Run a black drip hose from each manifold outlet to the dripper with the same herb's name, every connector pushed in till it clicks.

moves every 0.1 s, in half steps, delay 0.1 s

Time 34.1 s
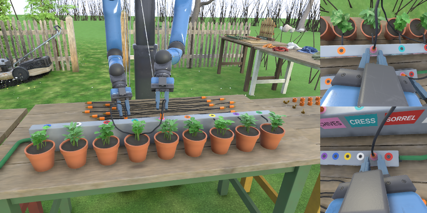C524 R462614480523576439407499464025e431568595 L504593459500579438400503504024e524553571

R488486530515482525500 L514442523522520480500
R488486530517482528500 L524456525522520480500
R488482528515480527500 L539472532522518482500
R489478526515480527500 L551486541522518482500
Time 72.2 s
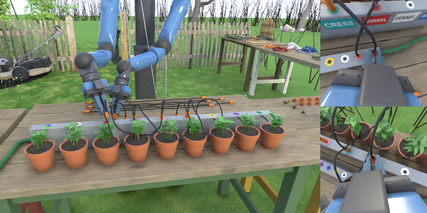C524 R449595443542575450424499435014e428555552 L452611474489575435401500517014e505551576

hold
hold
R502498502
hold
R500500502
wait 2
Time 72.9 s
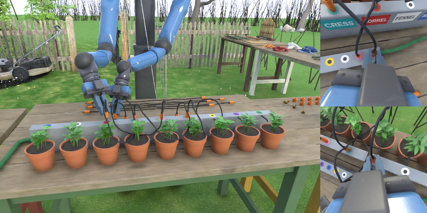C524 R449595443542576450424499435014e428555553 L452611474489575435401500517014e505551576

R500502502498502498500 L500504502
R500506502 L500508502498500502500
R500508500498500498500 L500510500
R500508500 L502510500
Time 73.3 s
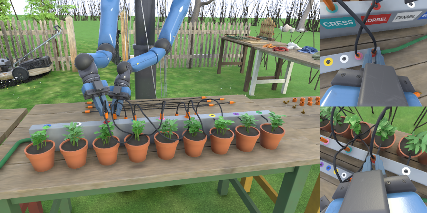C524 R449596443543574449423500436014e428556553 L452613474488574434401499517014e505551576

R500510500 L500508500
R500514500 L500514500
R498528502504500501500 L504528503504500499500
R496544501507500504500 L507544504509500498500
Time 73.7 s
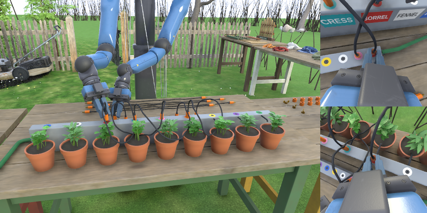C524 R449598443543574449423500436014e428555553 L452614474488574434401499517014e504550575

R494560501513500505500 L513562507513498496500
R492572500515500505500 L517570507515498495500
R492574500517500507500 L517572507518498493500
R494560501515500507500 L515562505
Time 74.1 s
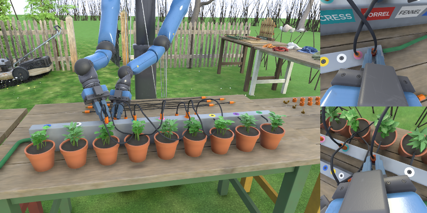C524 R449601443544574449424501435014e428554550 L452617475487574434401498517014e503547572

R496542501509500506500 L510542502511498494500
R500520502504502503500 L504520501505500497500
R500506500502502502500 L502506500503500496500
R502496500500500502500 L500496500500500498500
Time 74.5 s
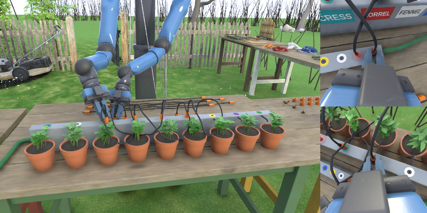C524 R449601443543574449423501436014e428556553 L452617475488574434401499517014e504550575

R500492500 L500494498
hold
hold
R500500502 L500500500
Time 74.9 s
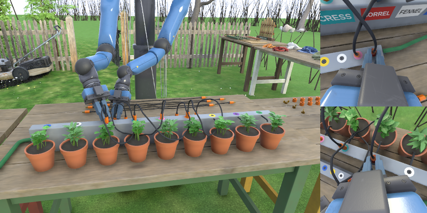C524 R449601443543575449423500436014e428556553 L452617475489575434401500517014e504550575

R500504502498500500510 L498506500498500502510
hold
R500502500 L500502500500500500500
R500500500
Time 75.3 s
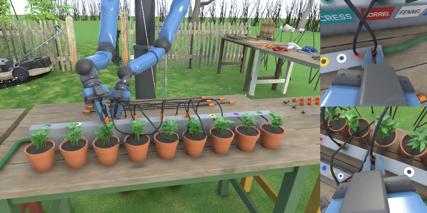C524 R449601443543574449423500436017e428556553 L452617475488574434401500517024e504549575

R500498502 L500498500
R499494506 L500494508
R496490509 L504488519500502498500
R489480514502498502500 L509478536505504497500
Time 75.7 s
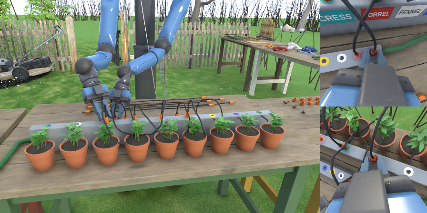C524 R449599444543574449423500436024e428556554 L452616476489574434402500517024e505551577

R484470519503496507500 L513466549507506493500
R484454521505490515500 L527454560513512484500
R486444522508486522500 L544442568520516480500
R490438520510484524500 L559438565523518478500
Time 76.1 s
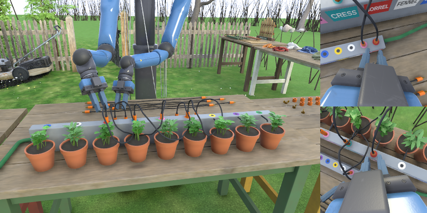C524 R445590449538581454428494431024e428556554 L458605489491582443404508526024e512558586

R493442523511482527500 L568440556523520476500
R497456534511482529500 L581454553523518476500
R500476551509482526500 L590472550523518476500
R504490564509482526500 L598492550523518476500
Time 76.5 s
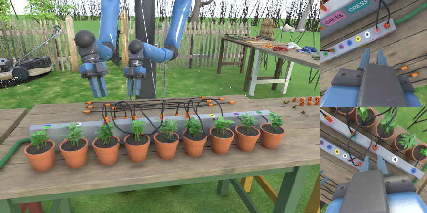C524 R444580456526590465440486421024e430555552 L475595501499591458411518542024e518562591

R507498571509482526500 L600508550523518476500
R508504573509482526500 L602516551523518476500
R506510573509484524500 L605516549523516478500
R505518568508484524500 L605516547523516478500
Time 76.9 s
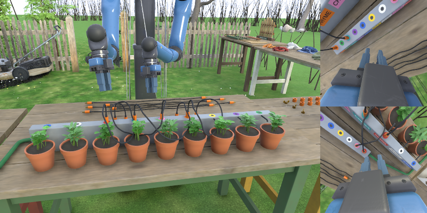C524 R445581472511596473454481413024e433559560 L498597512510596473422524557024e525564596

R505526566507484526500 L603518547521518476500
R505532566507484526500 L603518549521518476500
R504536564508484524500 L605516549523516478500
R504538564508484524500 L605514547523516478500
